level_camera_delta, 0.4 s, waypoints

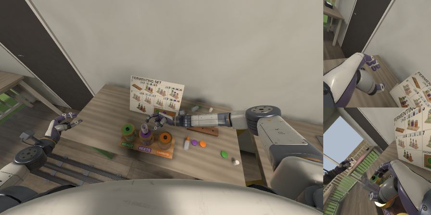R -66 566 314, -85 16 -51, -51 4 86, 51, tips 15 14 124, 23 79 126, 6 80 125, -10 40 65, -21 39 57. L -461 494 312, 56 34 75, 80 0 -60, 45, tips 15 -17 125, 23 -77 125, 6 -76 125, -10 -40 66, -22 -39 60. Base. Head 0 52. Camera 769, 0 79 62, 100 0 0

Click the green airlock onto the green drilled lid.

R577499555516509467499t500500500i500500500m500500500r500500501l500500502 L501500500t500500500i500500500m500500500r500500501l500500500 B500500500
